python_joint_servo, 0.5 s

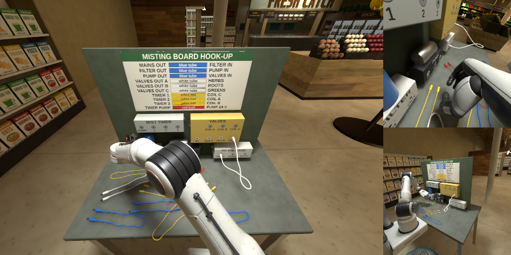R joints -52 42 82 -67 92 134, 576 367 893, 37 3 -93, 7 -100 0, 11, tips 25 44 155, 25 90 157, 9 62 105, -14 57 94, -31 56 85. Torso joints 502. Base. Camera 31 159 1584, 80 3 -59, 4 -100 0
arm.servo_j([-0.901, 0.736, 1.435, -1.177, 1.611, 2.344])
arm.gripper.move(0.011)
arm.move_thumb(0.025, 0.044, 0.155)
arm.move_index(0.025, 0.090, 0.157)
arm.move_middle(0.009, 0.062, 0.105)
arm.move_ring(-0.014, 0.057, 0.094)
arm.move_little(-0.031, 0.056, 0.085)
torso.move(0.502)
base.move(0.000, 0.000, 0.000)

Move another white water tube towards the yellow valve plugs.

arm.servo_j([-0.900, 0.733, 1.439, -1.176, 1.608, 2.344])
arm.move_index(0.025, 0.089, 0.157)
arm.move_ring(-0.014, 0.057, 0.093)
arm.move_little(-0.030, 0.056, 0.085)
base.move(-0.034, 0.074, 0.000)
